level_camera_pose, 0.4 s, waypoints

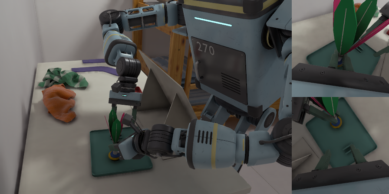R -65 482 747, -6 91 -40, -99 -1 14, 60. L -82 496 640, -67 52 53, 62 0 78, 13. Base. Camera 549, 2 44 90, 100 -4 0
R484620437494591460401499514060 L480624410433552553562500578013 B500500500

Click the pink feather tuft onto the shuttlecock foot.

R484621437494591460401499514060 L480630410434553553562500578000
